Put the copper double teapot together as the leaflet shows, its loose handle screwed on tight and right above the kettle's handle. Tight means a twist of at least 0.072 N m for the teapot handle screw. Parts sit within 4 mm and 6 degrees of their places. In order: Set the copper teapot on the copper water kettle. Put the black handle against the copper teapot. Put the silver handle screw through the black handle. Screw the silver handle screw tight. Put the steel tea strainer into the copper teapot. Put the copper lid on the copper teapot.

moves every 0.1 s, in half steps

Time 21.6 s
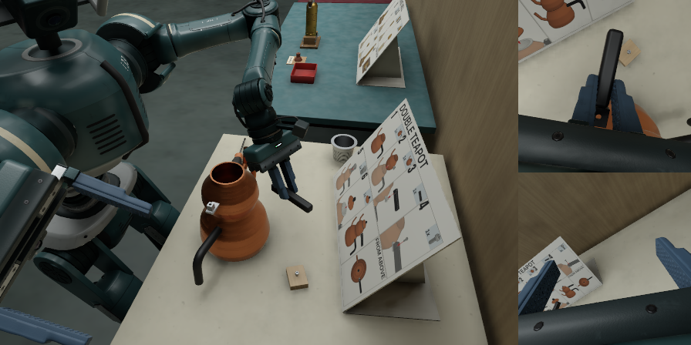C541 R470566293590540484469534411110e391607274 L512631381528590467424500435017e502570473

L476484482500548500500
L476484482500548500500
L476486482500548500500
L475486483500546500500e499496497
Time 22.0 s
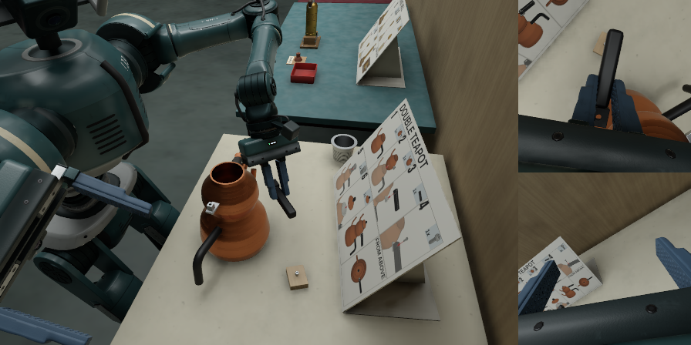C541 R470566293590540484469534411110e391607274 L507628378515590459406500465017e501570475

L473484482500546500500e501496496
L472484481500548500500e502500494
L472486481500548500500
L470486480500546500500
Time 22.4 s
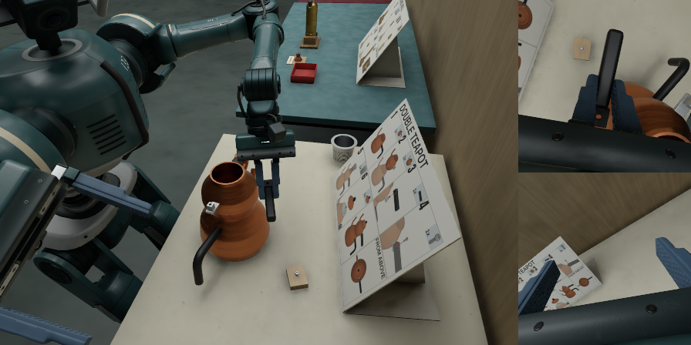C541 R470566293590540484469534411110e391607274 L502625374502590457400500494017e502570473

L469484479500546500500
L467484478500546500500
L467486478500546500500
L472488481500536500500
